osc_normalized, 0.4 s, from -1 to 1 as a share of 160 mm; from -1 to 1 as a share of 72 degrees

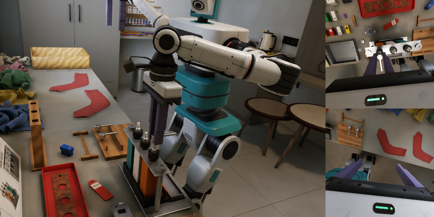R 330 -282 1194, 0 0 -100, 0 -100 0, 128. L 484 360 998, 0 0 -100, -11 -99 0, 22. Base. Camera 844 889 1362, -53 -75 -40, -84 53 10

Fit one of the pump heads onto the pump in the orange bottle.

[0.000, 0.000, 0.000, 0.000, 0.000, 0.000, -1.00, 0.004, -0.002, -0.030, 0.000, 0.000, 0.000, 0.99, 0.000, 0.000, 0.000]
